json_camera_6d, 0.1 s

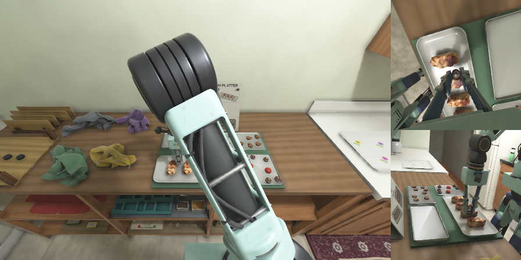R -78 137 744, 0 73 68, 0 -68 73, 24. Base. Camera 1569, 0 -73 -68
{"arm": {"position": [-0.078, 0.137, 0.744], "rotation": [-1.000, -0.001, 0.000, 0.001, -0.681, 0.732], "gripper": 0.024}, "base": [0.000, 0.000, 0.000]}

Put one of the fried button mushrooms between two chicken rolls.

{"arm": {"position": [-0.077, 0.143, 0.750], "rotation": [-1.000, -0.001, -0.002, -0.001, -0.682, 0.731], "gripper": 0.023}, "base": [0.000, 0.000, 0.000]}
